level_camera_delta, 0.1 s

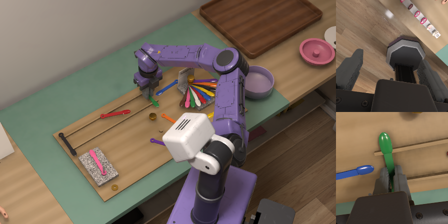R -8 1627 1305, 0 100 0, -79 0 -61, 11. L -394 1329 545, 0 100 0, 37 0 93, 94. Base. Camera 1655, 3 80 60, 100 -4 0

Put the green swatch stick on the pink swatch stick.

R499493497500497500489 L500500500 B500500500
